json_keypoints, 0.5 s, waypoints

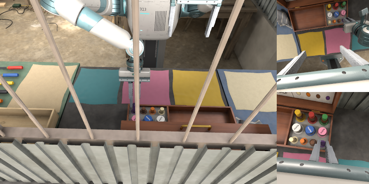R 638 -85 87, 42 0 -91, 0 -100 0, 17. L 509 119 375, 0 0 -100, 0 -100 0, 128. Base. Camera 1144 -45 784, -64 -3 -77, -3 100 -1
{"right": {"points": [587.2, -83.9, 195.9, 637.9, -66.0, 87.1, 637.8, -103.1, 87.2]}, "left": {"points": [509.4, 119.4, 494.8, 509.2, 45.4, 374.9, 509.1, 193.4, 374.8]}, "base": [0.0, 0.0, 0.000]}

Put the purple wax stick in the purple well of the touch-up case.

{"right": {"points": [587.2, -83.4, 182.4, 637.9, -66.9, 73.5, 637.8, -101.2, 73.7]}, "left": {"points": [509.3, 119.6, 494.7, 509.2, 45.6, 374.8, 509.1, 193.6, 374.7]}, "base": [0.0, -0.1, 0.000]}
